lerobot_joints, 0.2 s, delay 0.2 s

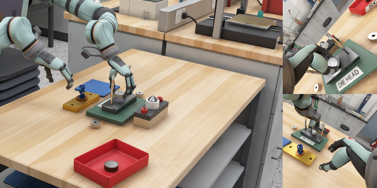R joints 45 65 -31 131 75 -84 99, 477 -163 113, 0 39 -92, 100 0 0, 54, tips 12 6 105, 18 73 106, 3 72 105. L joints 80 22 -59 79 66 -99 98, 610 -22 66, 0 0 -100, -100 1 0, 30, tips 13 -17 104, 18 -60 105, 3 -58 105. Torso joints 189. Base. Camera 1242 -1230 619, -39 84 -38, 89 45 8
{"right_j1.pos": 44.9, "right_j2.pos": 65.4, "right_j3.pos": -30.5, "right_j4.pos": 131.3, "right_j5.pos": 75.3, "right_j6.pos": -83.6, "right_j7.pos": 98.6, "right_grip.pos": 68, "right_thumb_x.pos": 12.5, "right_thumb_y.pos": 5.5, "right_thumb_z.pos": 104.7, "right_index_x.pos": 17.8, "right_index_y.pos": 72.7, "right_index_z.pos": 105.6, "right_middle_x.pos": 3.2, "right_middle_y.pos": 72.5, "right_middle_z.pos": 105.2, "left_j1.pos": 80.5, "left_j2.pos": 22.1, "left_j3.pos": -59.2, "left_j4.pos": 79.2, "left_j5.pos": 65.5, "left_j6.pos": -99.1, "left_j7.pos": 98.3, "left_grip.pos": 37, "left_thumb_x.pos": 13.3, "left_thumb_y.pos": -16.8, "left_thumb_z.pos": 104.2, "left_index_x.pos": 17.8, "left_index_y.pos": -59.7, "left_index_z.pos": 105.1, "left_middle_x.pos": 3.1, "left_middle_y.pos": -58.3, "left_middle_z.pos": 105.4, "t1.pos": 189.5, "forward.pos": 0.0, "left.pos": 0.0, "turn_left.pos": 0.0}

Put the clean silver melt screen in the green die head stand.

{"right_j1.pos": 44.9, "right_j2.pos": 65.4, "right_j3.pos": -30.6, "right_j4.pos": 131.3, "right_j5.pos": 75.3, "right_j6.pos": -83.6, "right_j7.pos": 98.6, "right_grip.pos": 68, "right_thumb_x.pos": 12.6, "right_thumb_y.pos": 5.2, "right_thumb_z.pos": 104.7, "right_index_x.pos": 17.8, "right_index_y.pos": 72.8, "right_index_z.pos": 105.6, "right_middle_x.pos": 3.3, "right_middle_y.pos": 72.7, "right_middle_z.pos": 105.2, "left_j1.pos": 80.0, "left_j2.pos": 22.0, "left_j3.pos": -59.5, "left_j4.pos": 78.7, "left_j5.pos": 64.6, "left_j6.pos": -98.0, "left_j7.pos": 97.8, "left_grip.pos": 19, "left_thumb_x.pos": 14.2, "left_thumb_y.pos": -29.3, "left_thumb_z.pos": 101.5, "left_index_x.pos": 17.8, "left_index_y.pos": -52.7, "left_index_z.pos": 104.2, "left_middle_x.pos": 3.8, "left_middle_y.pos": -54.0, "left_middle_z.pos": 104.0, "t1.pos": 189.5, "forward.pos": 0.0, "left.pos": 0.0, "turn_left.pos": 0.0}
